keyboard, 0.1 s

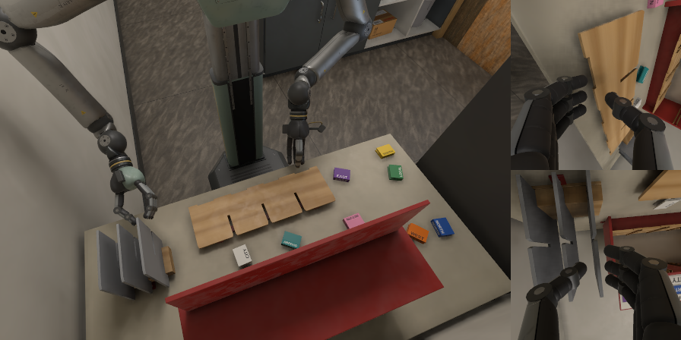R -340 706 295, 41 37 -83, 91 -4 42, 23, tips 0 -21 145, 23 20 146, 0 20 146, -23 20 146. L 129 800 538, -1 73 -68, 0 -68 -73, 23, tips 0 22 145, 23 -20 146, 0 -20 146, -23 -20 146. Base. Camera 858, -2 85 53, 100 2 0

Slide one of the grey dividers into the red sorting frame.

R> d2 f2 s3 x1 thumb 0 2 1 index 0 -2 0 middle 0 -2 0 ring 0 -2 0
